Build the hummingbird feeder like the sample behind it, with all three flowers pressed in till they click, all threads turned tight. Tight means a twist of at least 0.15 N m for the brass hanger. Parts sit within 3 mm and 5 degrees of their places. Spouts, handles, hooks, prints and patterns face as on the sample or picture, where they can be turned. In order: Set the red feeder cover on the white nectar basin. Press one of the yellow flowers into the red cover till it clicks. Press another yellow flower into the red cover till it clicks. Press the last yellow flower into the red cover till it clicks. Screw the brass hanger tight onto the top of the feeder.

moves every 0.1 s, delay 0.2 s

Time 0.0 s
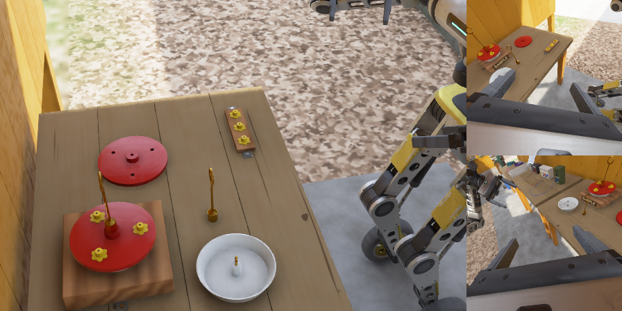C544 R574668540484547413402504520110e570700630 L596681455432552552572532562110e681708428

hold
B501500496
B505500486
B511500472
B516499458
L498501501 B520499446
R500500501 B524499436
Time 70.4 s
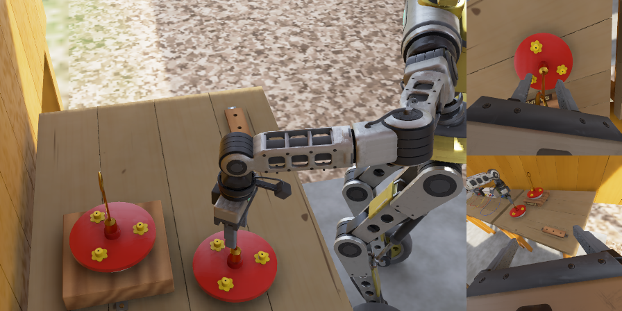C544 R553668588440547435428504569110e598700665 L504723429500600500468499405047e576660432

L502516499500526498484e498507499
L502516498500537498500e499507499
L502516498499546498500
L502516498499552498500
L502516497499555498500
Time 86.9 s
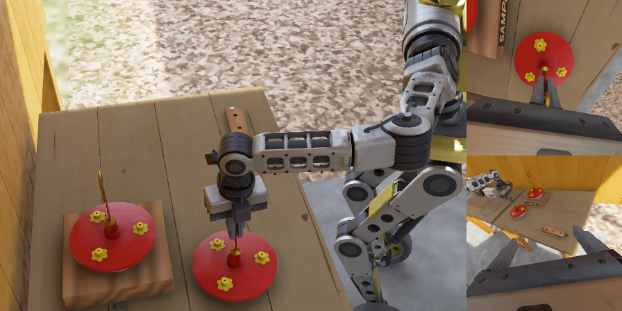C544 R554668588440546435428504569110e598700666 L504724430500600499598500520005e575663431

L501513497501555500500
L501513497501555499500
L501513497501554499500
L501513497500547499500
L501513497500538499500
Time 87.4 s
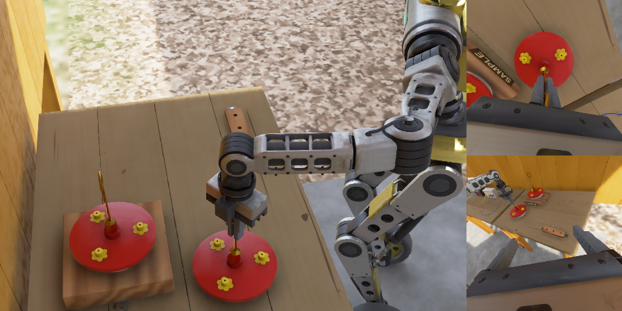C544 R554668588440546435428504569110e598700665 L504724430500600499571500430005e576665431

L501512497500523499500
hold
hold
hold
L501505498500497499540
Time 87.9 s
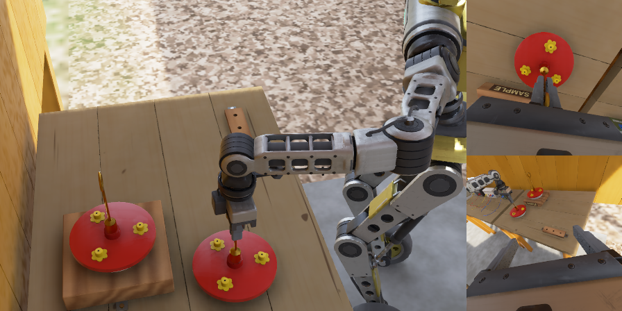C544 R554668588440546435428504569110e598700665 L504724430499600500524500403005e576665431

L501500498500492499540
L501498498500479500525
L501498499500466500500
L500499500500456500500
L499500500500450500500e500502500
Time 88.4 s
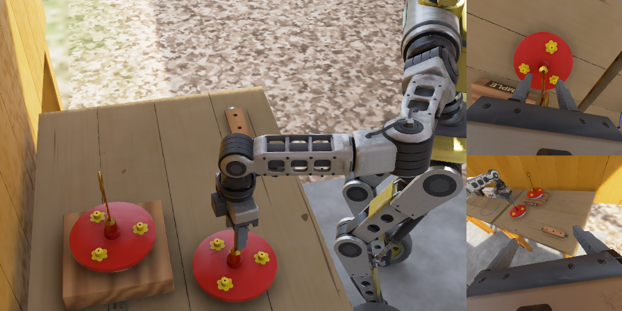C544 R553668588440547435428504569110e598700665 L505724429500600500545500411047e577665431

L500500500500448500500
L501501500500447500500
L500500500500447500500
L499500500500447500500
L499500500500447500500
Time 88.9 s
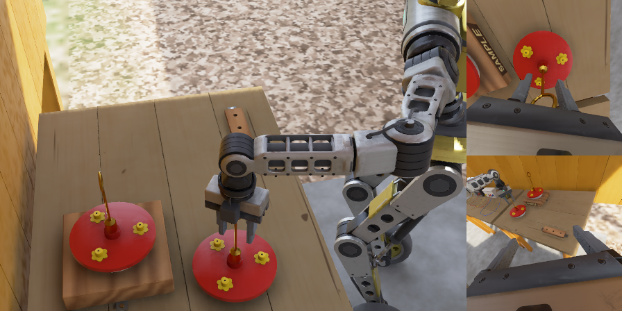C544 R553668588440547435428504569110e598700665 L505724429500600500596500472047e577665431

L500500500500447501500
L501500500500447501500
L501501500500448500500
L500501500500452500500e499501500
L499501500500458500500
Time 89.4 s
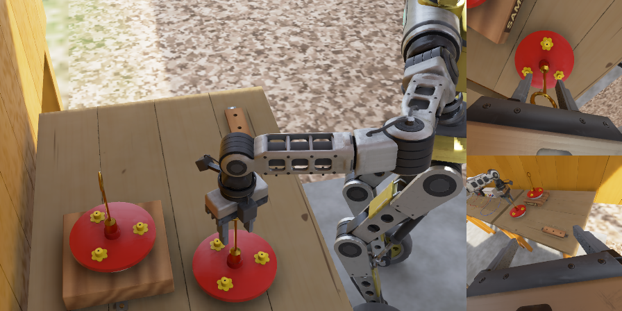C544 R553668588440547435428504569110e598700665 L505723429500600500571500570047e577664431

L500507500500469500500
L500513500500481500460
L501515500500496500460
L501519499500510499461
L502519497500525498500
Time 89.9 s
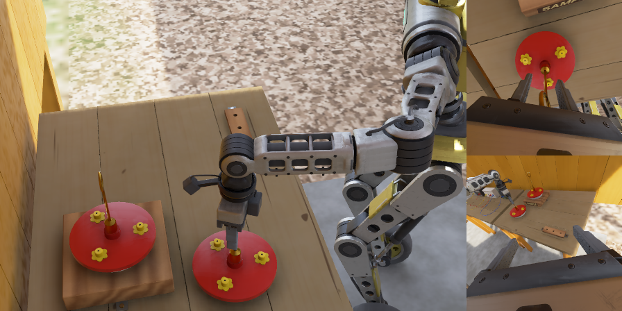C544 R554668588440546435428504569110e598700665 L504724429499600500523501597039e576664431

L502519498500535498500
L502519498499539498500
L502519498499539498500
L502519498499536498500
L502519497499532498500e500508499
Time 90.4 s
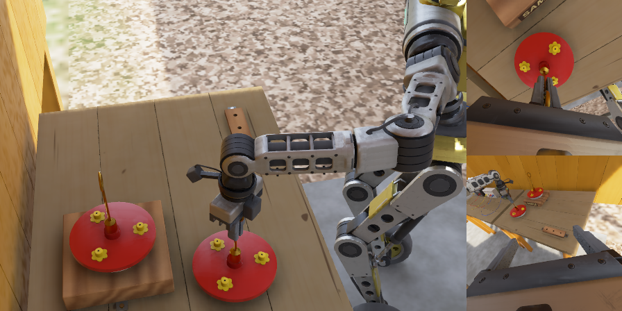C544 R554668588440546435428504569110e598701665 L504724430498600501562500579005e576664431

L502519497498528499500e501509498
L502519497498525499500
L502519497498521499500
L503519497498517499500
L503519496498510499500
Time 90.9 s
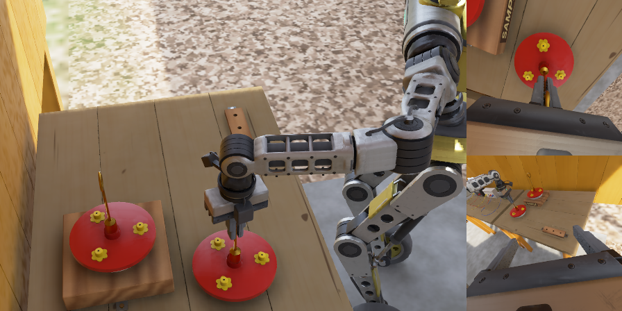C544 R554668588440546435428504569110e598701665 L504724430499600501593501536005e576665431

L502519495
L502519495
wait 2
L502515495
L502511495
L502506495
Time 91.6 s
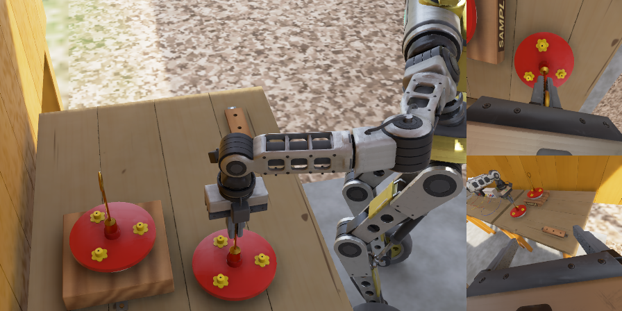C544 R554668589440546435428504569110e598701665 L504724430499600501597500523005e576664431

L502503495499500499500
L502502497499488499500
L501502499499478499500
L501502499499482499500
hold
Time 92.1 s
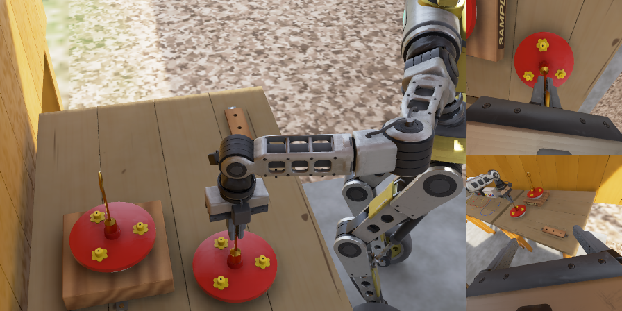C544 R553668588440547435428504569110e598700665 L504724429500600501596500529005e576665431

hold
hold
hold
L500501499499500499534
L500500499499500499538
L500497500
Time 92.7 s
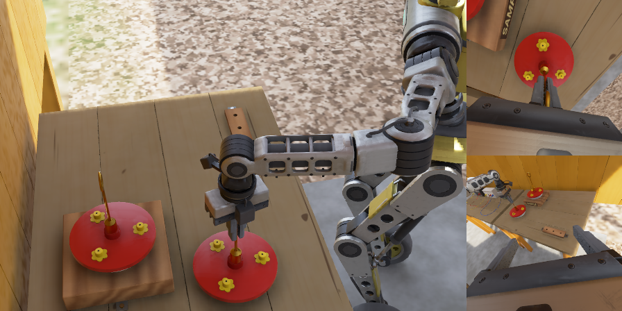C544 R553668588440547435428504569110e598700665 L504724429500600501590500543005e577665431

L500491500500500500505
L500480501
L500470500500500500512
L500458500
L500450500
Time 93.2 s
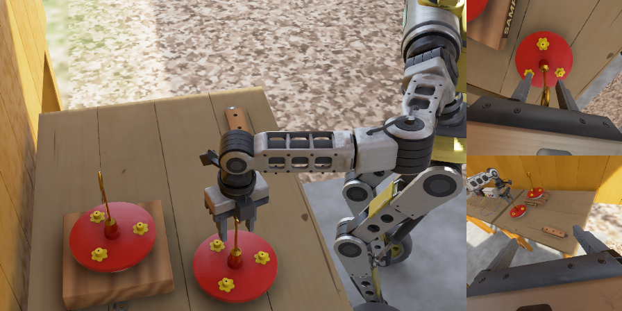C544 R553668588440547435428504569110e598700665 L504720429500600500590500544048e577663431

L500449501e496483506
L500455501
L500469500
L500481500
L500491500
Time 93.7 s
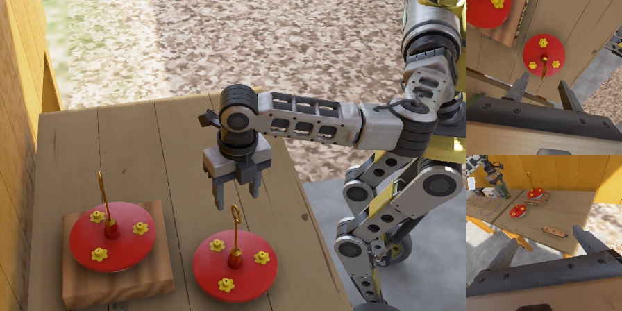C544 R553668588440547435428504569110e598700665 L504696429500600500590500544060e575655433

hold
hold
hold
L500505500500500500490
L500511500500500500489
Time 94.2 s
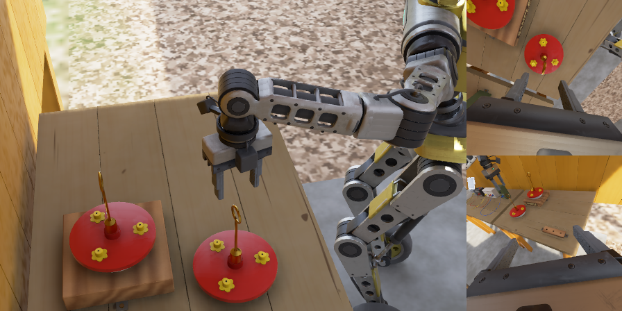C544 R553668588440547435428504569110e598700665 L504690429500600500590500544060e574652435

L500520500
L500528500
L500534500
L500537499
L500538500
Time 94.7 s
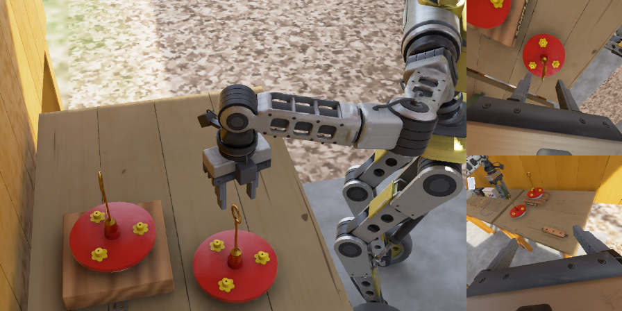C544 R553668588440547435428504569110e598700665 L504700429500600500590500544049e575656433

L500537500
L500534500
L500529500
L500520500
L500513500
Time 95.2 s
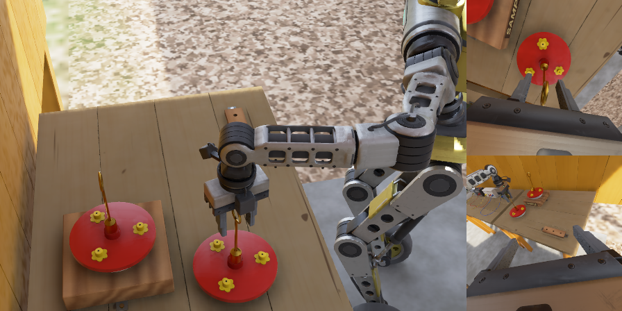C544 R553668588440547435428504569110e598700665 L504720429500600500590500544049e576663431

L500512500
L500514500500500500460
L500516500500500500460e501508499
L501521499500500499462e500508499
L502524499
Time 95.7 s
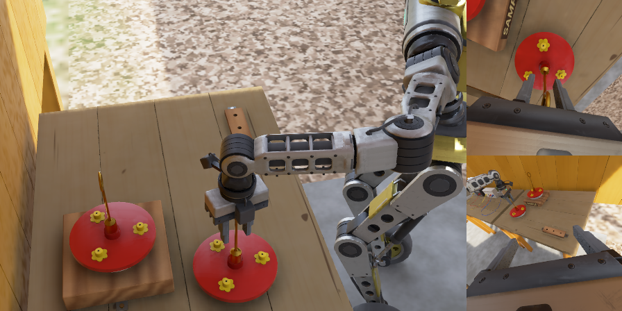C544 R554668588440546435428504569110e598700665 L504724429499600500590501544022e576664431

L501526498
L501527497
hold
hold
L501527498499502498500
L501528498499505498500
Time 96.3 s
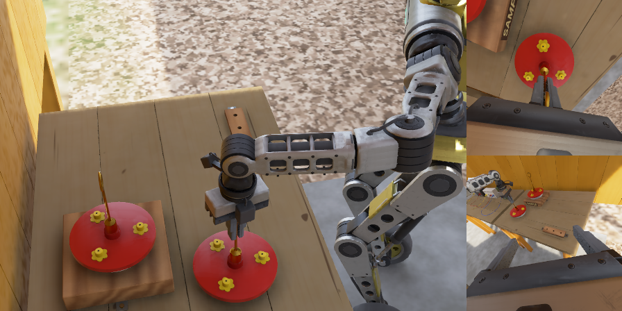C544 R554668589440546435428504569110e598701665 L504724430498600501590501543005e576664431

L501528498499511498500
L502528497499515498500
L503528496498515498500
L504528495499514498500
L503528495499510498500
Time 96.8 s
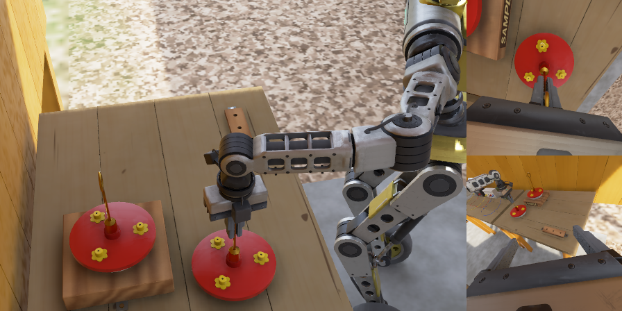C544 R554668589440546435428504569110e598701666 L503724430499600501596501529005e575664431

hold
hold
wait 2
L504529495499502498500
L504530494499504498500
L504530494499508498500
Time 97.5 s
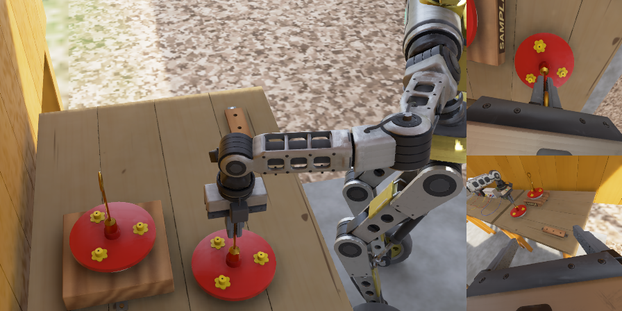C544 R554668589440546435428504569110e598701665 L503724430499600501598501520006e575664431

L504530494499510498500
L504530495499508498500
hold
hold
hold
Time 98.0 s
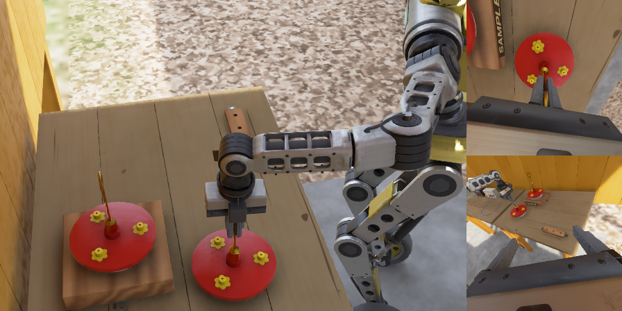C544 R554668589440546435428504569110e598700665 L503724430499600501599501511006e575664431

hold
L504523494
L504516495
L504509495
L504503495499500498500
L503502497499493499500
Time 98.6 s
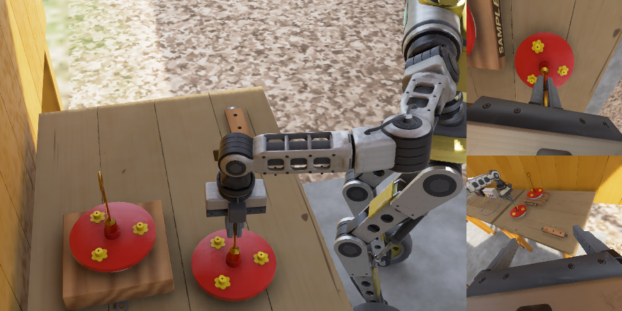C544 R553668588440546435428504569110e598701666 L503724430499600501599501510006e576664431

L501502499499486500500
L500502499500489500500
L500502499500495500500
L500502499
hold
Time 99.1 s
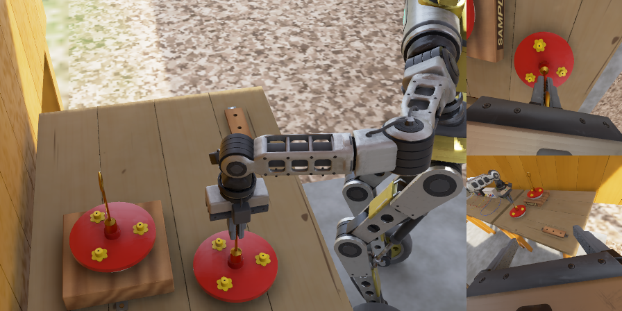C544 R553668588440547435428504569110e598700665 L504724429500600500597500523005e576664431

hold
L500502499500498500500
L500502499500496500500
hold
L500502499500498500534
L500501499
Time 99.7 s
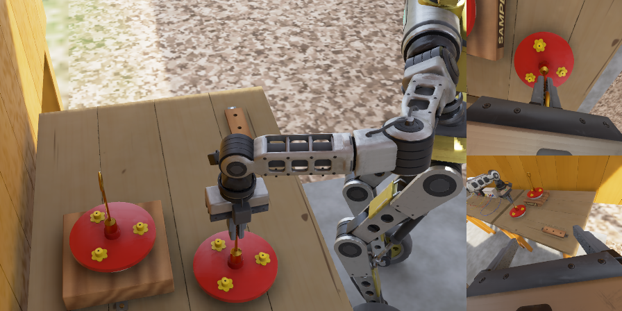C544 R553668588440547435428504569110e598700665 L504724429500600500597500526005e576664431

L500500499500499500526
L500497500
L500491500500500500505
L500480500
L500470500500500500512
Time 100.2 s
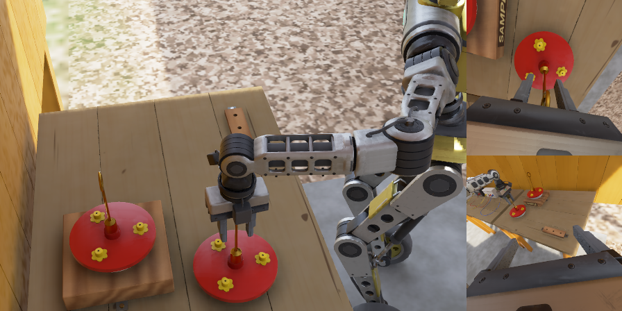C544 R553668588440547435428504569110e598700665 L505723429500600500596500527047e577664431

L500458500
L500450500e496485505
L500449500e495482507
L500456501e494481508
L500468501e495485506
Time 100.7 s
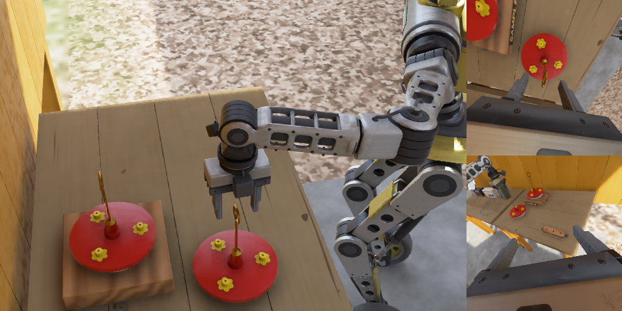C544 R553668588440547435428504569110e598700665 L504703429500600500596500527059e576659432

L500481500
L500492499
hold
hold
hold
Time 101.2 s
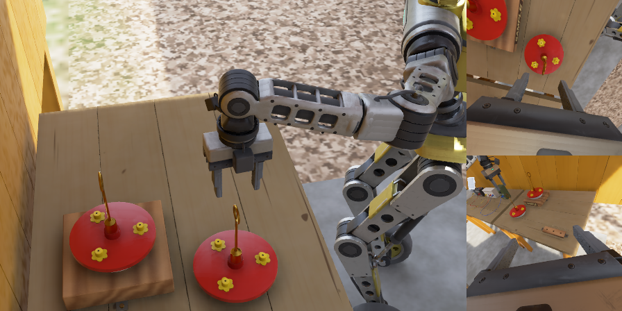C544 R553668588440547435428504569110e598700665 L505691429500600500596500527059e574653434

hold
hold
hold
L500500500
hold
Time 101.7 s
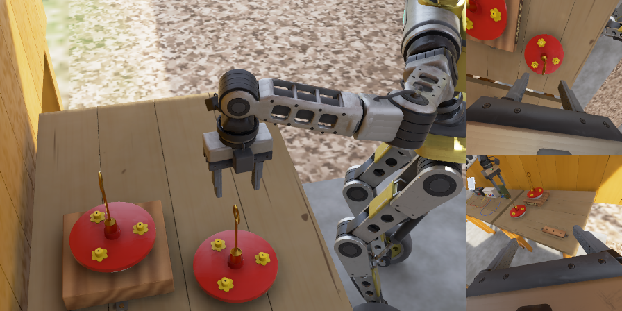C544 R553668588440547435428504569110e598700665 L504691429500600500596500527059e574653434

hold
hold
hold
hold
hold
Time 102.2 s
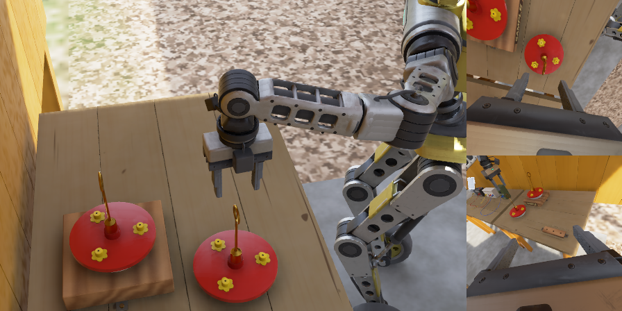C544 R553668588440547435428504569110e598700665 L504691429500600500596500527059e574653434

done
